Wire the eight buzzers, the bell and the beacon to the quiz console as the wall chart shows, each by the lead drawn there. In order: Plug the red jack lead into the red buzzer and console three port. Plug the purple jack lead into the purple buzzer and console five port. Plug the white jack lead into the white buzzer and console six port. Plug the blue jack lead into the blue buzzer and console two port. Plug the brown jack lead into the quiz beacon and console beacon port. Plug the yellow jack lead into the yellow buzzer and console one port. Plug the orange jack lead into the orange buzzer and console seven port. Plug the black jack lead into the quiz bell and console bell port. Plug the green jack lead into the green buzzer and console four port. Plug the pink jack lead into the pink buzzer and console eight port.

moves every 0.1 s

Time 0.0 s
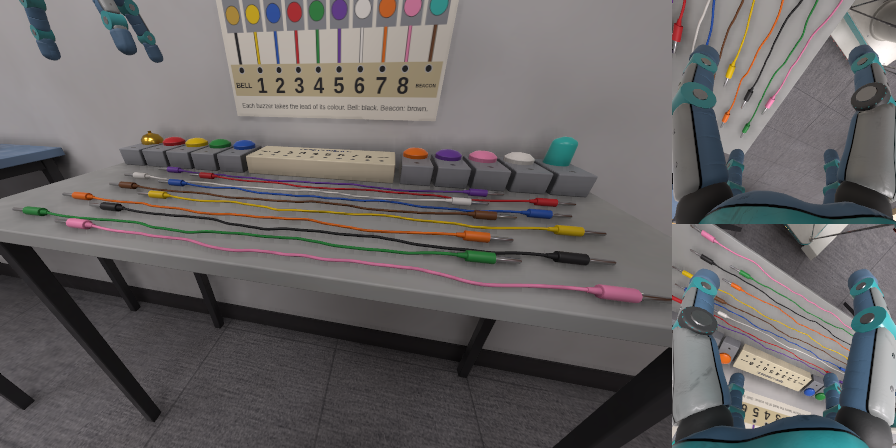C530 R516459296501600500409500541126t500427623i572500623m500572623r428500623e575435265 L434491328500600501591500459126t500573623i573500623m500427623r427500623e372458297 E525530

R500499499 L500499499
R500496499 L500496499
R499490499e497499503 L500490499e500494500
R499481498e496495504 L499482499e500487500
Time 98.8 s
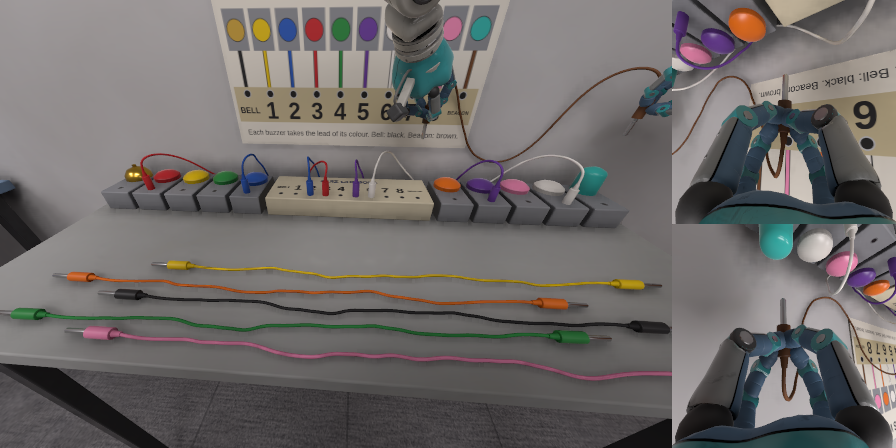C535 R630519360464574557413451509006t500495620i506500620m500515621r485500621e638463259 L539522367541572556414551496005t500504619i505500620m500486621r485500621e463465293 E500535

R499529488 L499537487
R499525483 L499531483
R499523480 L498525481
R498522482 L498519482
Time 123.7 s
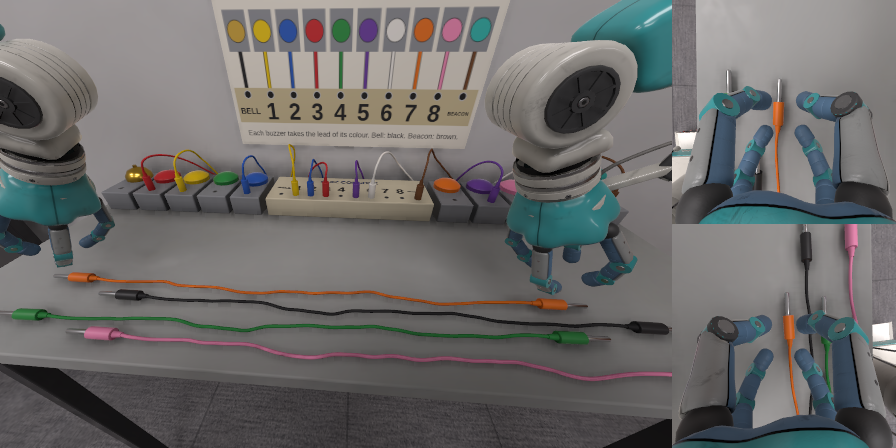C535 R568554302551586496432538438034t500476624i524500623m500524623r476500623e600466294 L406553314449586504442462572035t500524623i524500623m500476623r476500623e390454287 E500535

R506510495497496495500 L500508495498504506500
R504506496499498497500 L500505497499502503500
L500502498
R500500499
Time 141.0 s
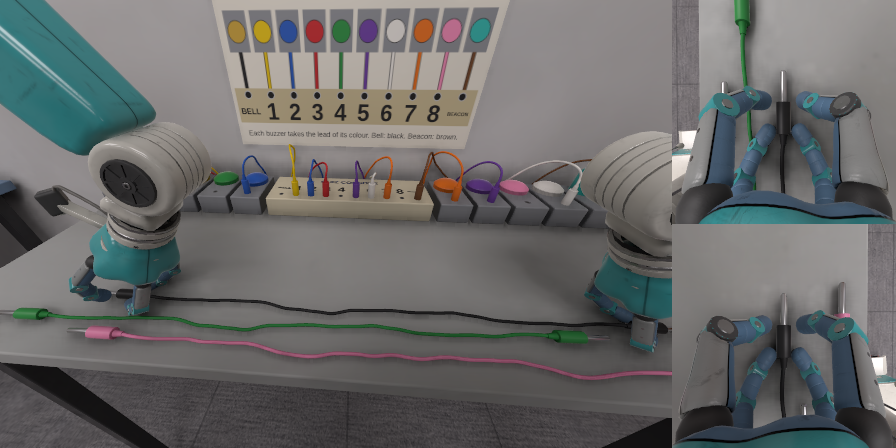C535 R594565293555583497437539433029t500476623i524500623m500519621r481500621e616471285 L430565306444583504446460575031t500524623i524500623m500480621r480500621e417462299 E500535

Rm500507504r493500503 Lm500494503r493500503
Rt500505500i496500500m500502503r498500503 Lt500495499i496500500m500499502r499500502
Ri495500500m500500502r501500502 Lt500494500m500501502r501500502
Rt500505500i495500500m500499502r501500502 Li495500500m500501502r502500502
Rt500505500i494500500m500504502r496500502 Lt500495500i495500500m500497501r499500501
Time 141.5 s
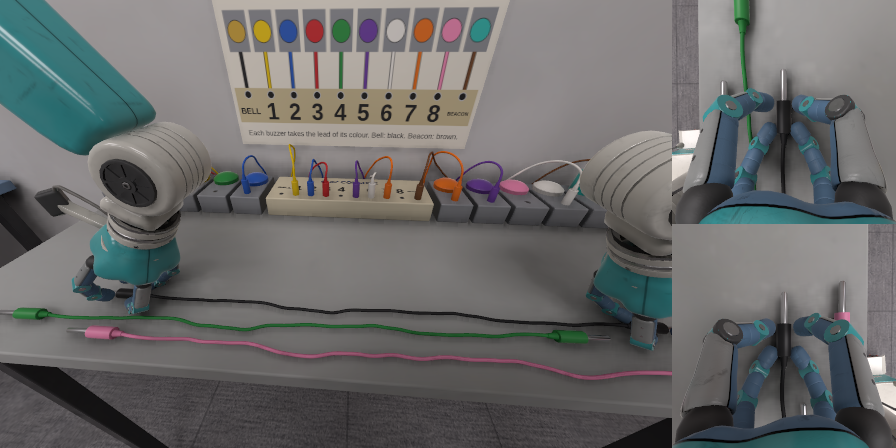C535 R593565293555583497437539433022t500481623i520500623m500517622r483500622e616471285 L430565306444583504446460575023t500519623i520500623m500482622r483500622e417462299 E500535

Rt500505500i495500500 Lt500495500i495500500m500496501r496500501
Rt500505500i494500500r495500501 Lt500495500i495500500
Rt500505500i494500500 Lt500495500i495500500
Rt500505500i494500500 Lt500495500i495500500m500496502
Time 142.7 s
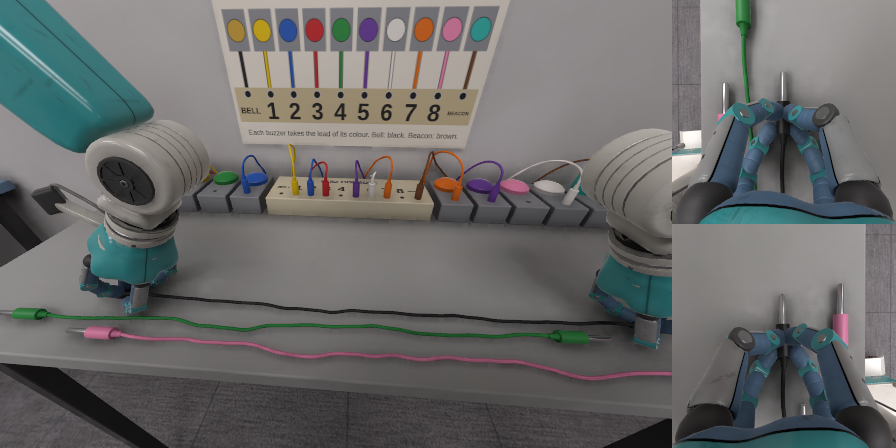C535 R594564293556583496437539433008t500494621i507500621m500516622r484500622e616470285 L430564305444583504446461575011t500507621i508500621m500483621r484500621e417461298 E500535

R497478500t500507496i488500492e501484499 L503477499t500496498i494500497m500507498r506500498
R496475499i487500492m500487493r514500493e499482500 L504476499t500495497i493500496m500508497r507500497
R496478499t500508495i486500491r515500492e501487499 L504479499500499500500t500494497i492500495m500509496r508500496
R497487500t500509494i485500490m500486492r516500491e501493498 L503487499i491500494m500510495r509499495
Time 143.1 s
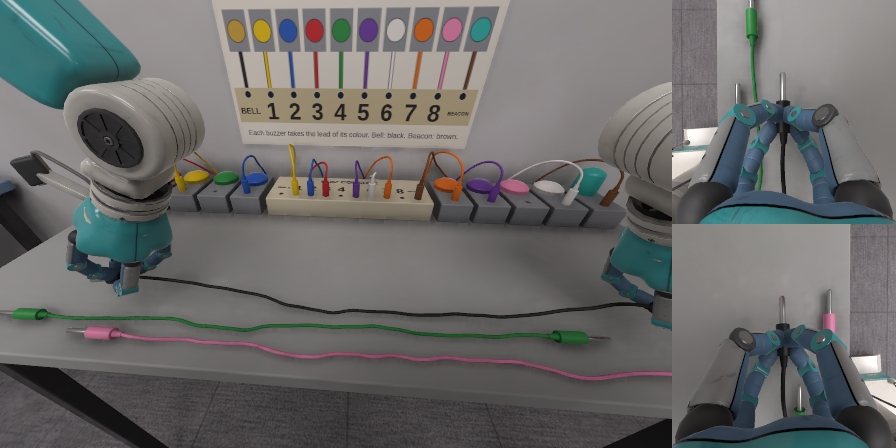C535 R592556293556583496437539433007t500494621i506500621m500515621r484500621e617464284 L431555305444583504446461574009t500506621i507500621m500483621r484500621e416454297 E500535

Ri484500489m500484491r517500490 Lt500493496i490500494m500511495r510499495
Rt500510493i483500488m500483490 Lt500493496i489500494m500512494r511499495
Rt500510493i482500487m500482490r519500489 Lt500492495i488500493m500513493r512499494
R500498500t500511493i481500486m499481489r520500488 L499498500t500491495i487500492m500515493r513499493
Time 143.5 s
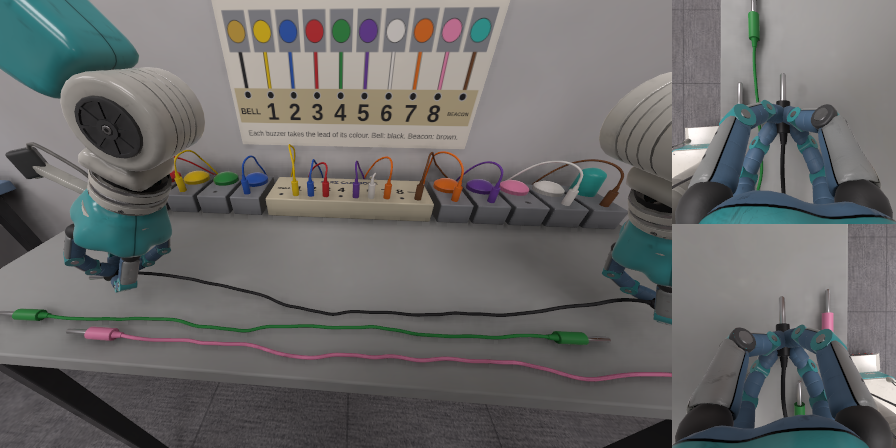C535 R592555293555583496437539433006t500495620i506500621m500515621r484500621e617463284 L431554305444583503446461574008t500505621i507500620m500484621r485500621e416454297 E500535

R496495502501500501500t500512492i480500485m499480488r521500487 L498495502501499499500t500490494i485500491m500516492r514499492
R491490506502502503500i479500484m499480487r522500486 L496490505502498497500t500490493i484500490m500517491r515499491
R483483511503504505500t500513491i478500483m499479486r523500485 L493483510502497494500t500489493i483500489m500518490r516499491
R477477515505505507500m499478486 L490477515503496492500t500489492i482500488m500519489r517499490
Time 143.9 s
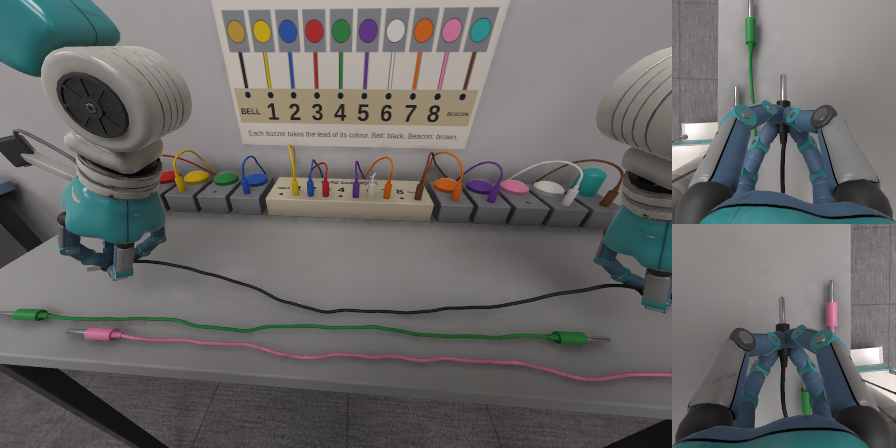C535 R588551296552585497433538436006t500495620i506500621m500514621r485500621e616461284 L430551308448585503442462572007t500504621i506500620m500484621r485500621e412450295 E500535

R469470521506506509500m499478486 L487471519504495490500t500488492i481500487m500520488r518499489
R466467523506508510500m499478486 L485468521505494489500t500487491i481500485m500521487r519499488
R464465525507508511500m499478486 L484466522505493489500i480500485r520499488e469478478
R464465525507508511500m499479486 L484466523505493489500t500486490i479500484m500523486r521499487
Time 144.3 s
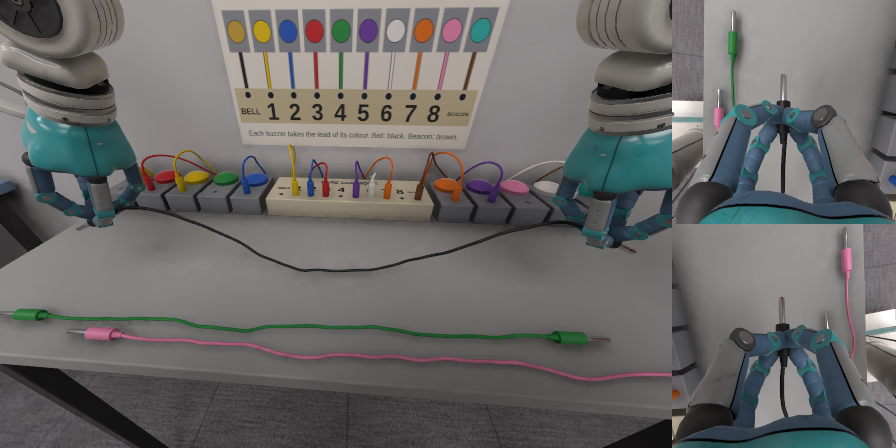C535 R573538306539592500422533447005t500495620i506500621m500514621r485500621e613454285 L424538317461592506430467564007t500504620i506500620m500484621r486500620e398440287 E500535

R465465524507508511500m499479486 L485466523505493488500m500523485r521499487
R464465525507508511500m499479486e488485504 L484465523506493488500r521499487
R463467525507508511500m499479486e486486505 L483467523506493488500r521499487
R462469525508508512500m499479486e484489506 L483470523505492488500r521499487
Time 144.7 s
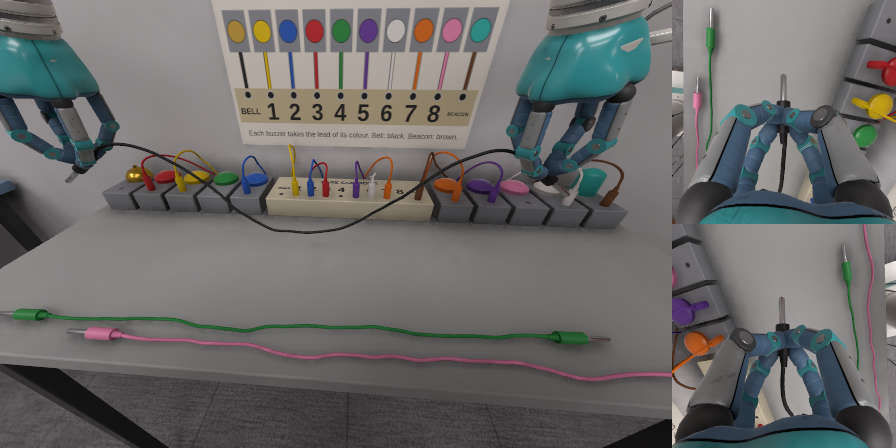C535 R557524317524597506412524460005t500495620i506500621m500514621r485500621e608448287 L417524327477597510419476554006t500504620i506500620m500485621r486500620e386436277 E500535

R461473526508509512500m499479486 L483474525505492488500r521499487
R459478526508509512500m499479486 L482478526506492487500r521499487
R457484526508509513500m499479486 L481484526506492487500m501523485r520499487
R455487528509509513500m499479486 L480487526507492486500m501523485r520499487
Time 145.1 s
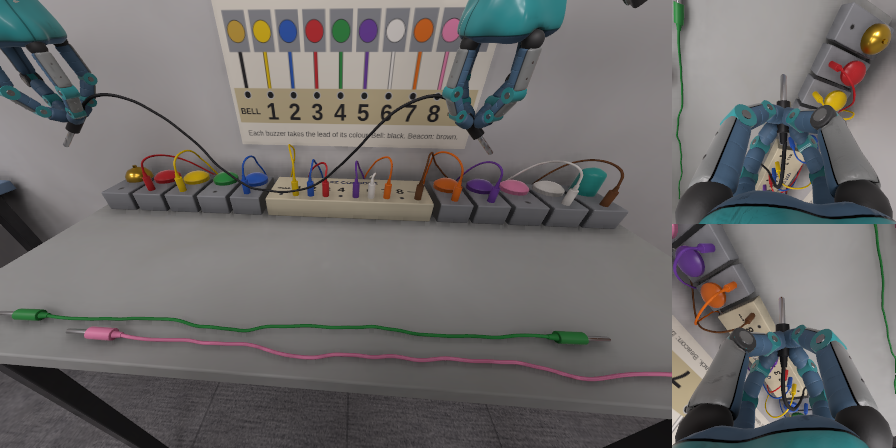C535 R539515329507599515404511475005t500495620i506500621m500514621r485500621e600447291 L410515339495599516410488542006t500504620i506500620m500485621r486500620e379437271 E500535

R454489528509510513500t500514490i476500481m499477485r525499483 L480489527507492486500m501523485r520499487
R454489527509510513500t500513491i478500483m499479487r523499485e473503510 L479489527507492486500m501523485r520499487e493509498
R454490527509510513500t500515489i475500480m499475484r526499482e472503509 L480490527507491486500m501523485r520499487
R455490527509509514500t500518487i472500476m499472480r529499479e471505509 L480489527507491486500m501523485r520499488
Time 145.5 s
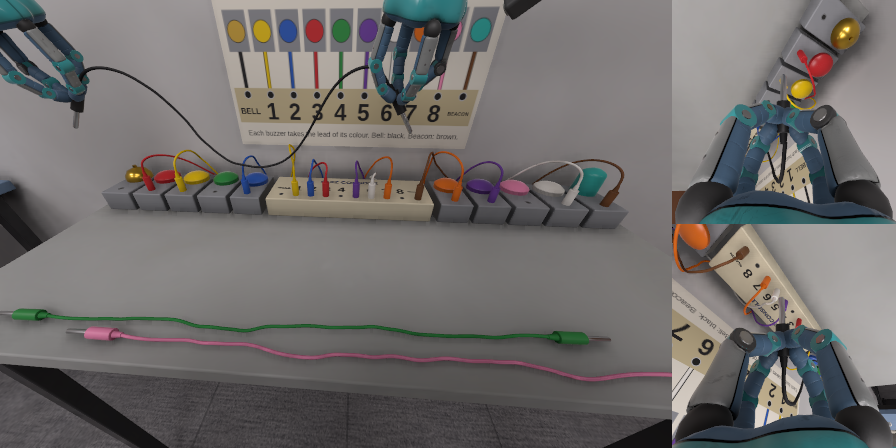C535 R518510341492596528401494490005t500495620i506500620m500514621r485500621e588448295 L401510351513595527405505530006t500504620i506500620m500485621r486500620e375441269 E500535

R455490527509509514500t500520484i470500472m499470476r532499475 L480490526506492486500m501523485r520499488
R454491528509510513500m499470477r532499475 L480491527506492485500m501523485r520499488
R455493527509510513500m499470477r532499475 L481494527507491485500m501523485r520498488
R456496527509510514500m499470477r531499475 L481496526507491486500m501523485r520498488
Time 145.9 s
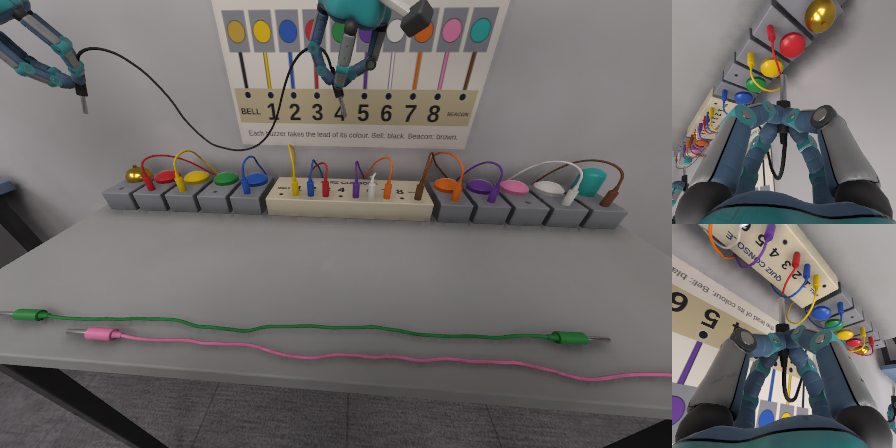C535 R498507354479588542403476502004t500496619i505500620m500514621r485500621e574452298 L393507363529588538405523519006t500504620i506500620m500485621r486500620e374449272 E500535

R457499527510510514500m499470476r531499475 L481498525507491486500m501523485r520498488
R458502526510510513500m499470476r531499475 L482501525507492486500m501523485r520498488
R462507523509509513500m499470477r531499475e466515499 L484506523506492487500m501523485r520498488
R467512519508508511500m499470477r531499475 L487511519505493488500m501523485r520498488
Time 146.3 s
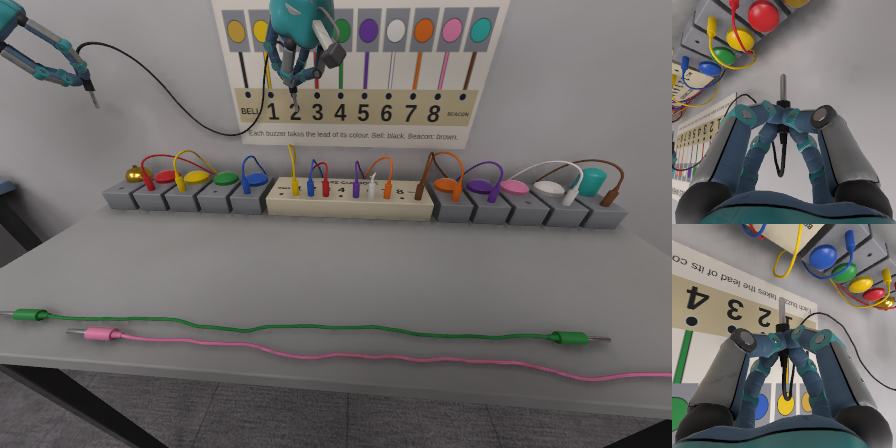C535 R480508365469577556411456511004t500496619i505500620m500514621r485500621e559459299 L385508375541577550410541510006t500504620i506500620m500485621r486500621e377459277 E500535

R476521514506506508500m499470477r531499475e482510498 L490519512505495491500m501523485r520498488e506534509
R484530508504504506500m499470477r531499475e481526498 L492527506504496494500m501523485r520498488e502533504
R491537501502503503500m499470477r531499475e489530498 L495534499m501523485r520498488e500528501
R497542493t500516487i472500476m498473480r529499479 L499537494500499499500m501523485r520498488e497527495
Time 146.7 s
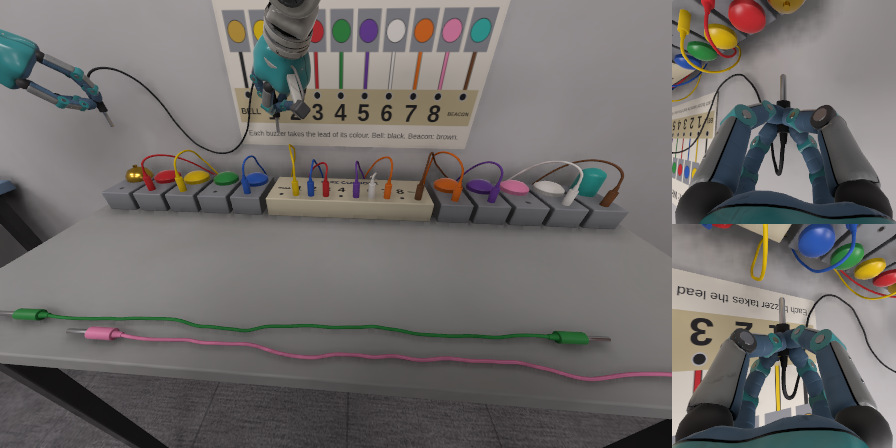C535 R472521370466570562416447514004t500496619i505500620m500514621r485500621e550469297 L382520378545570556414550507006t500504620i506500620m500485621r486500621e378472279 E500535

R500536488501500500500t500515488i473500477m498474481r527499480 L499534487m501523485r520498488e490520489
R499532482t500512492i478500484m498479487r523499486 L499530482m501523485r520498488
R499524481i478500483m498479487r523499485 L498524481501500500500m501523485r520498488
R499521481m498479487r523499485 L499523481m501523485r520498488
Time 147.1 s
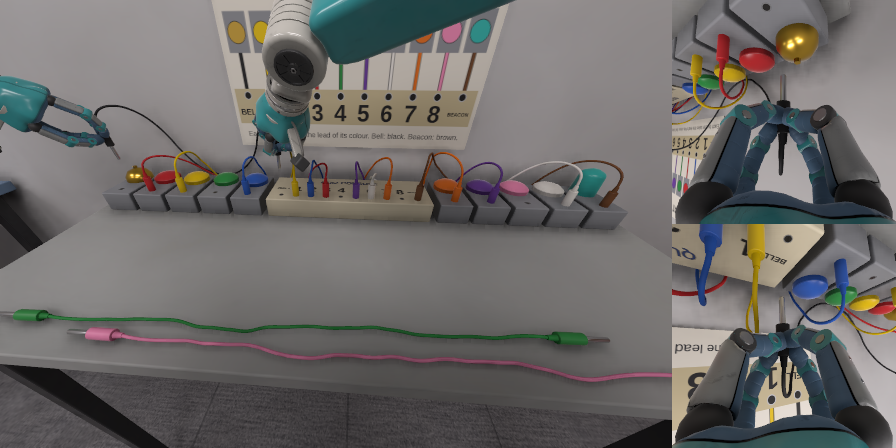C535 R471536363466570563416447514004t500496619i506500621m500514621r485500621e550476297 L381534372545570556414550507006t500504620i506500620m500485621r486500621e373480273 E500535

R500516486m498479486r523499485 L499519485m501523485r520498488
R500513489m498479486r523499485 L500516489m501523485r520498488
R500509493m498479486r523499485 L500512493m502523485r520498488
R500506496m498479486r523499485 L500508496m502523485r520498488
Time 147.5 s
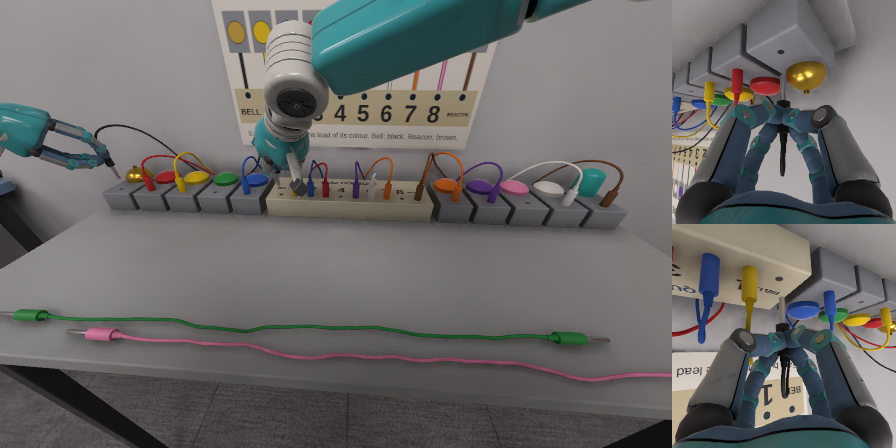C535 R471542359466570563416447514005t500496620i506500621m500514621r485500621e551480297 L381542367545570556414550507006t500504620i506500620m500485621r486500621e370483269 E500535

Rm498479486r523499485 Lm502523485r520498488
Rm498479486r523498485 Lm502523484r520498488
Rm498479486r523498485 Lm502523484r520498488
Rm498479486r523498485 Lm502523485r520498488
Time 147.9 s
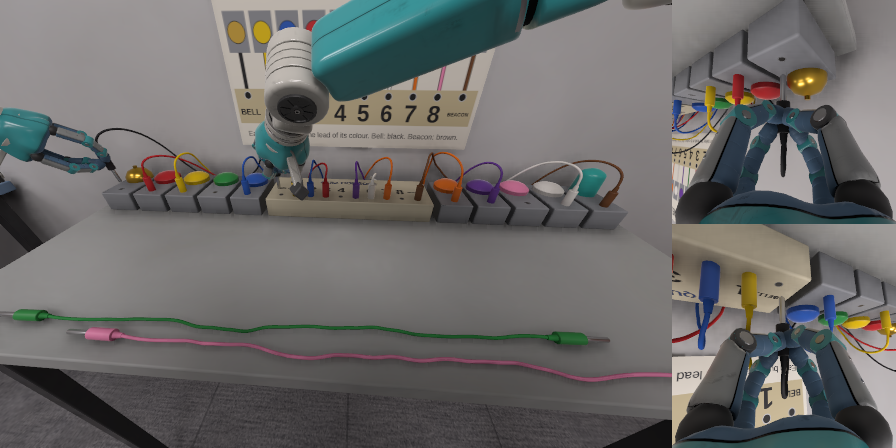C535 R471543358466570563416447514005t500496620i506500621m500514621r485500621e551480297 L381543367545570556414550507006t500504620i506500620m500485621r486500621e370484269 E500535

Rm498479486r523498485 Lm502523485r520498488
Rm498479486r523498485 Lm502523485r520498488
Rm498479486r523498485 Lm502523485r520498488
Rm498479486r523498485 Lm502523485r520498488
R500498500m498479486r523498485 Lm502523485r520498488
Rm498479486r523498485 Lm502523485r520498488
Rm498479486r523498485 Lm502523485r520497488
Rm498479486r523498485 Lm502523485r520497488
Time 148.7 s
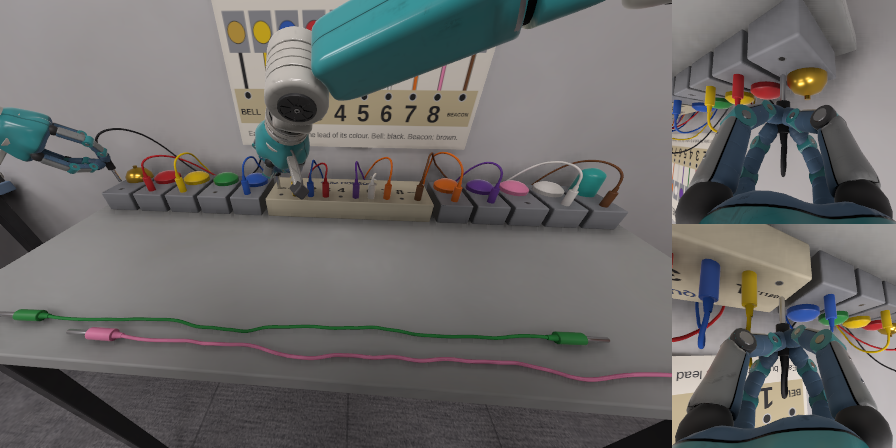C535 R471543359466570563416447514005t500496620i506500621m500514621r485500621e551480297 L381543367545570556414550507006t500504620i506500620m500485621r486500621e370484269 E500535

R500500498m497479486r523498485 L500500498498500501500m502523485r520497488
R502502497499500499500m497479486r523498485 L499503497496500503500m502523485r520497488
R503505497m497479486r523498485 L499505497496500503500m502523485r520497488
R502505499m497479486r523498485 L499506498m502523485r520497488
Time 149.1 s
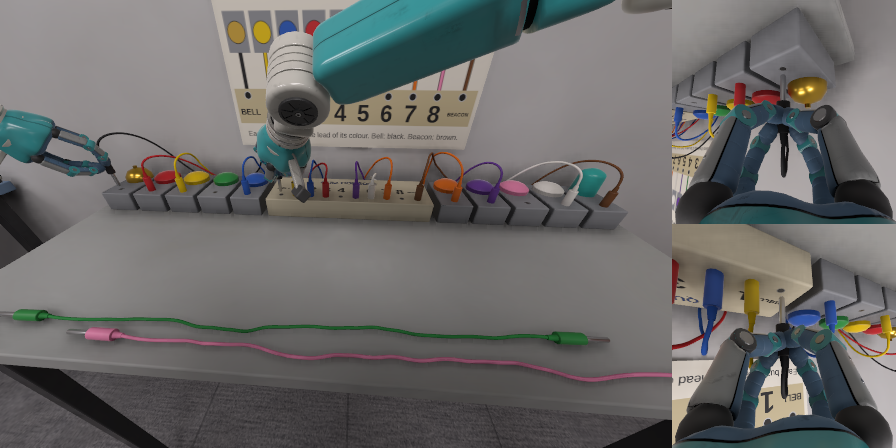C535 R472545358467571562416448515005t500496620i506500621m500514621r485500621e551481297 L381545366542574553412547505006t500504620i506500620m500485621r486500621e371483270 E500535

R500505500m497479486r523498485 L501505499m502523485r520497488
R499505501t500513491i477500482m500477485 L502504501m502523485r520497488
R499506501 L501505501m502523485r520497488
R500507500 L500507499m502523485r520497488
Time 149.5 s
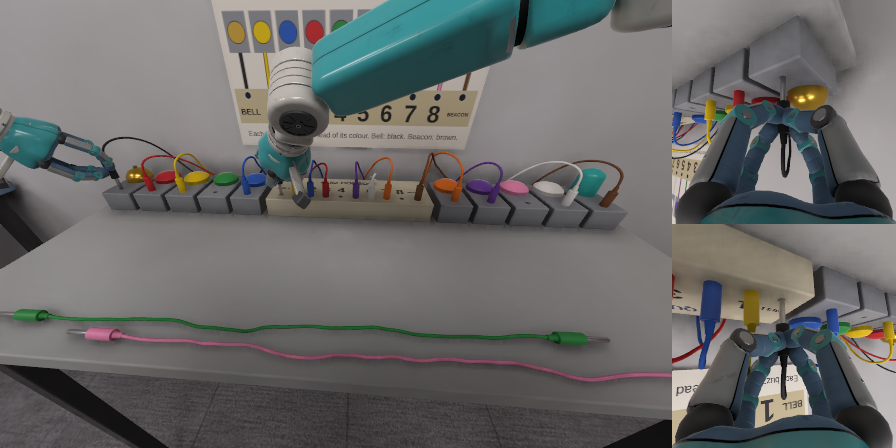C535 R471548359467571562416448515005t500496620i506500621m500514621r485500621e550483296 L381548367542574553412547504006t500504620i506500620m500485621r486500621e372485271 E500535

R500509499 L500510498m502523485r520497488
R500513499 L500513499m502523485r520497488
R500516499 L500516499t500485489i477500482m502525483r522497486
R500518499t500516489i474500479m500474482r526500482 L500518500t500483487i474500479m502528480r525497483
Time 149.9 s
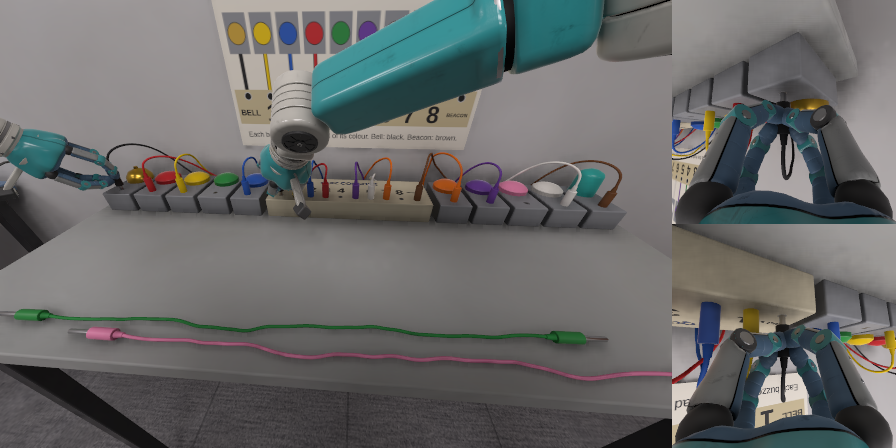C535 R471552359466570563416447514004t500496620i506500621m500514621r485500621e549487296 L381552367543573554412548505006t500504620i506500620m500485621r486500621e374489273 E500535

R501517499t500518487i471500475m500471479r529500479 L500518499t500481484i472500475m502530476r528497480
R500515499t500520484i469500471m500469475r532500475 L501515499t500480484i470500473m502531475r529498478
R500511499 L501510499m502531475r529498478
Lt500481484m500530477r530500476
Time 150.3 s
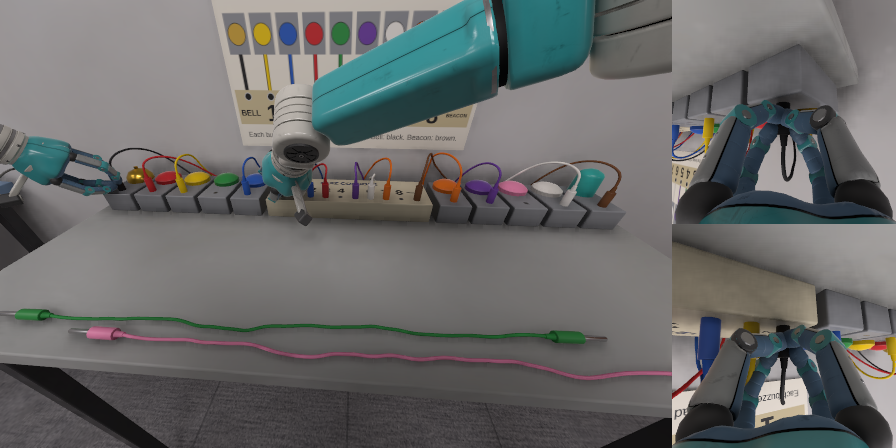C535 R471555360466570563416447514004t500497619i506500621m500514621r485500621e548489295 L381554367543573554412548505005t500503619i506500620m500485620r486500620e375491273 E500535

R500504499 L500505499
R500498499e501494502 L500499499e497493500
R500496499 L500497499
R500498499 L500499499
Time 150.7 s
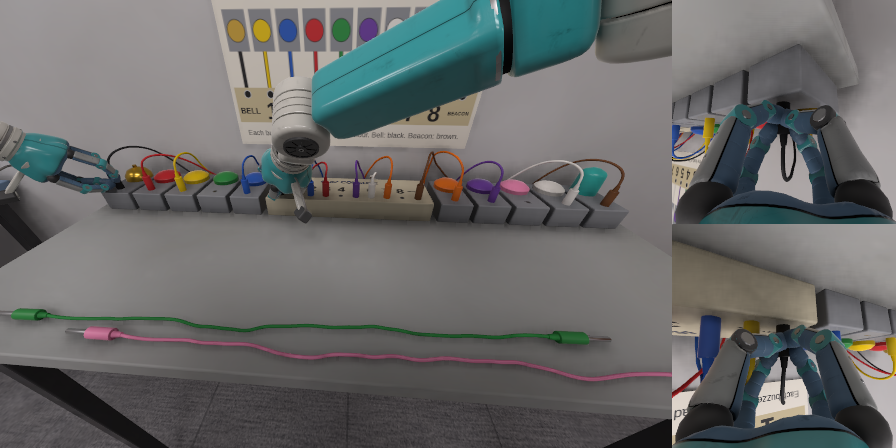C535 R472554359467571562416448515004t500497619i506500621m500514621r485500621e548487295 L381554367543574553412548505004t500503619i506500620m500485620r486500620e374488273 E500535

R500500499 L500501499
Lt500483487i473500477m500528481r527500480
Lt500481484i470500473m500530477r530500476
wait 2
Rt500516487i472500475m500471478r529500479 Lt500490493i483500488m500517490r517500490
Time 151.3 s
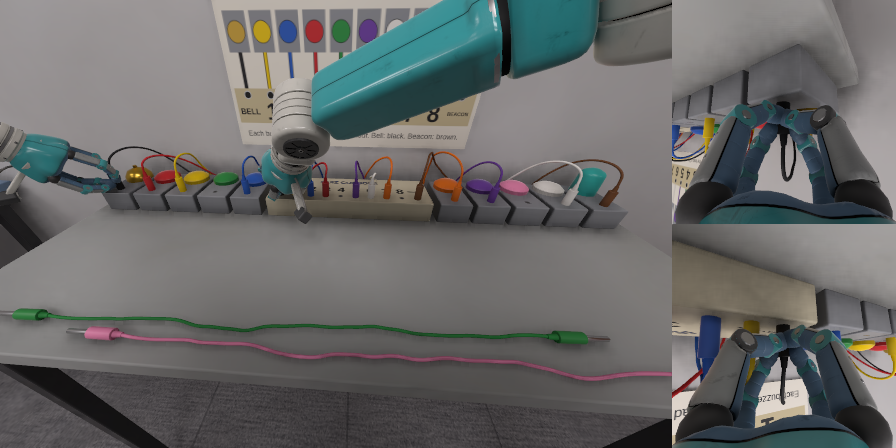C535 R471554359467571562416448514004t500497619i506500621m500514621r485500621e548487295 L381554367543573553412548505004t500503619i506500620m500485620r486500620e375489273 E500535

Rt500502496i488500490m500485491r516500491 Lt500500501i499500500m500501500r501500500
Rt500486502i510500500m500503500r498500500 Lt500502500i501500500m500499500r499500500
Rt500480504i518500502m500510502r491500502 Lt500503500i502500500m500498500r497500500
R500500499i517500503m500511502r491500502 Lt500503499i502500499m500498500r497500500
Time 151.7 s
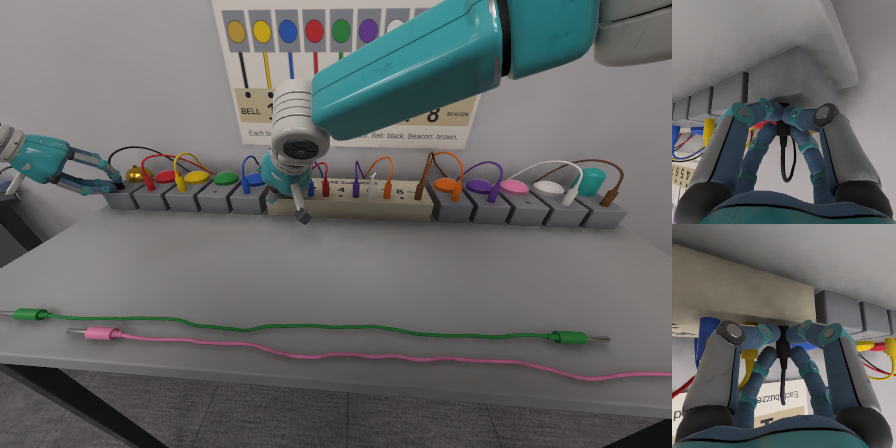C535 R471554359467571562416448514023t500483622i515500621m500519622r481500622e548487295 L381554367543574553412548505011t500506620i509500621m500482621r483500621e375489273 E500535

Ri512500503m500510502r491500502 L501500500t500511500i510500500m500492500r491500500
Rt500494502m500504501r493500502 Lt500514502i512500501m500488501r488500501
Rt500493502m500500501r495500501 Lt500513503i511500502m500489502r490500502
Rt500493502m500499500 Lt500508502i508500502m500496501r497500501
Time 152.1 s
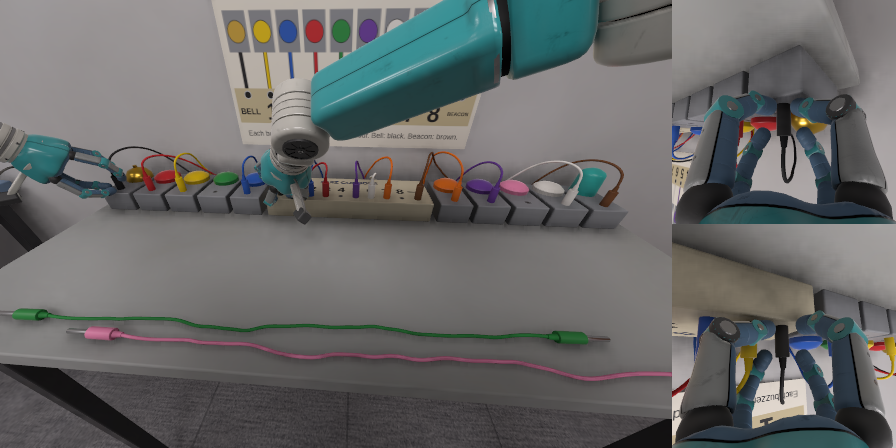C535 R471554359466571562416448514031t500480622i523500623m500525623r474500624e548487295 L381554367543573553412548505033t500518621i519500621m500471622r473500622e375489273 E500535

Rt500492502 Lt500508502i507500502m500502501r502500501
R502498498t500492503m500499500 L498498497t500508502i507500502m500506500r504500500
R504494495t500491503r500500501 L496494494t500508503i507500503r503500501
R507488490r501500500 L493488490t500508502i506500502m500503500
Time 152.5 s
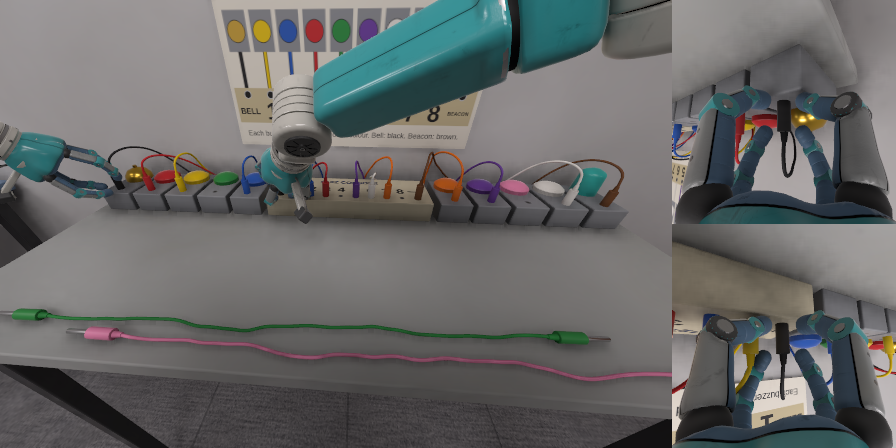C535 R472553357467571562416448515036t500474624i523500623m500524623r473500624e550486295 L380553365542574553412547504036t500525623i525500624m500476623r476500623e374488272 E500535

R509480484t500494502 L489480485t500506502i501500500
R512476480499499499500t500501500r502500499 L488476482499501502500t500499500i498500499
R514478479497497496500t500504499 L491479482498503504500t500496499
R515484482495495493500t500505499r502500500 L496484484497505507500
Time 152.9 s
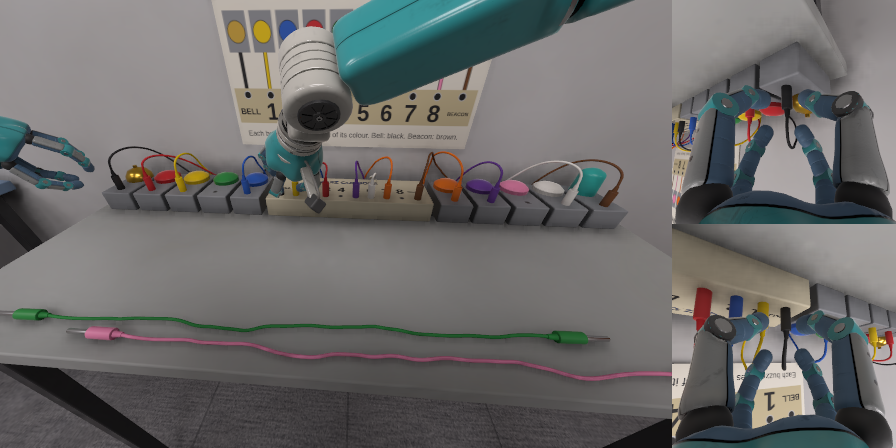C535 R478544349468574559413452513036t500474624i523500623m500524623r475500623e559479299 L376544358540577550410544506036t500525624i525500623m500476623r476500623e366480265 E500535

R516490485493492490500t500503499 L502490486495507511500
R518494486492490488500r501500500e509475502 L505494486494508513500
R519495487492490487500e507477501 L506496486494509514500
R520496486492490487500 L507497485494509514500
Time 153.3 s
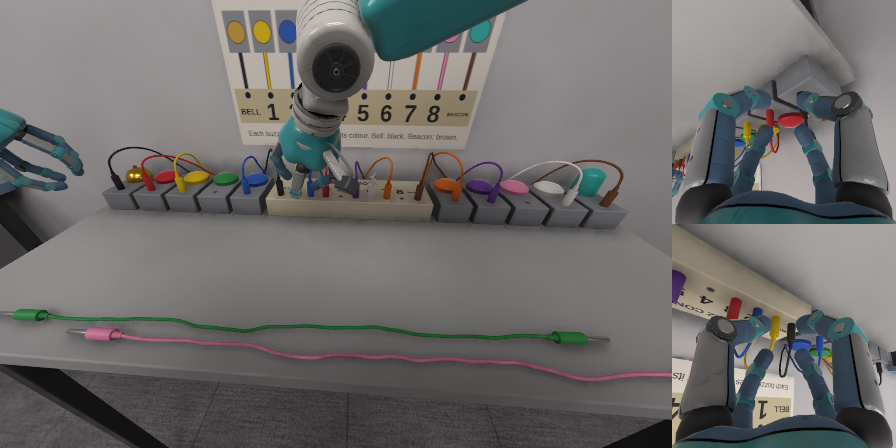C535 R486543343475585546405469505034t500476623i523500623m500524623r476500623e563469300 L378543352530587539405526514034t500524623i524500623m500476623r476500623e365472264 E500535

R523498483491490486500 L508498483494509514500
R530500480491490486500 L510499480494508513500
R536502475491490487500 L512501475494508513500
R541503472492490487500 L514503472494508513500e500482497
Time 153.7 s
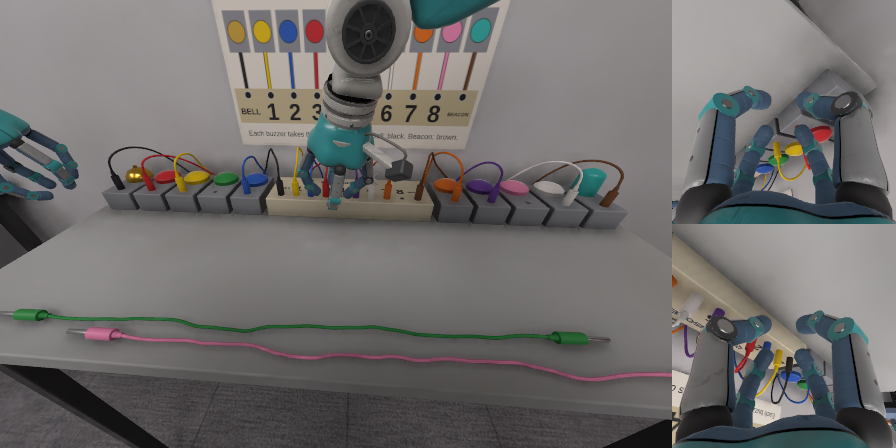C535 R500544334487594532401488493034t500476623i523500623m500524623r476500623e570463300 L382544343516595528403509525034t500524623i524500623m500476623r476500623e364466262 E500535

R543504471492490487500e523487498 L515504470494508514500e500485498
R544505470491490487500e522487497 L515504469493509514500e500489498
R544504470491490487500e522488496 L514504469494509513500
R545505469492491487500 L515505469494508513500
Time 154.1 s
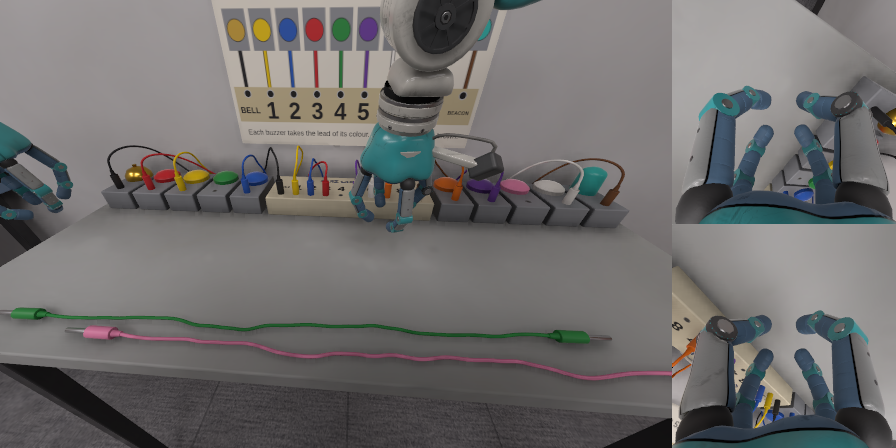C535 R520545321502598519403506479034t500476623i523500623m500524623r476500623e580457299 L388545330499598518407492537034t500524623i524500623m500476623r476500623e364459261 E500535

R544505469492491487500 L516504468494508513500
R543504470492490487500 L515503469494508513500
R544506469491490486500 L514505468493508513500e506495509
R545506470491491486500 L515505469493509513500e507498511
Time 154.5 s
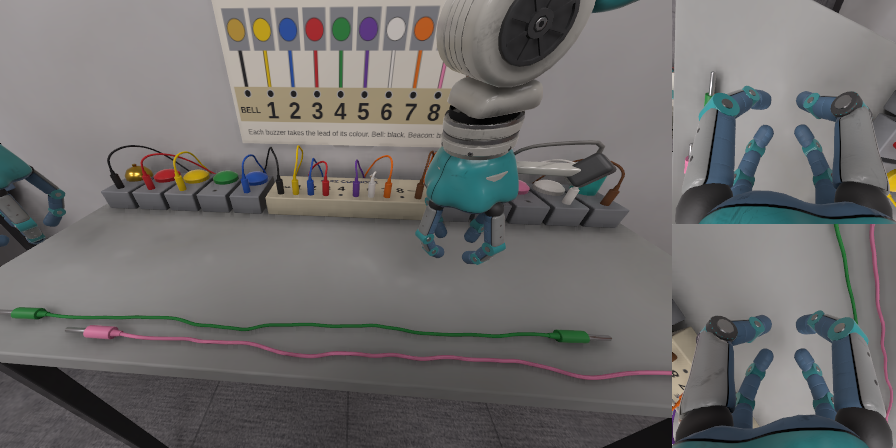C535 R540549308519598509409521463034t500476623i523500623m500524623r476500623e588455297 L394548316481598510416478549034t500524623i524500623m500476623r476500623e365459263 E500535

R545505470492491487500 L516505470494509514500e508502513
R542506470492490487500 L515506470494508514500
R540505473492490487500 L513505472494508513500
R534506477491490487500 L511506476493508513500
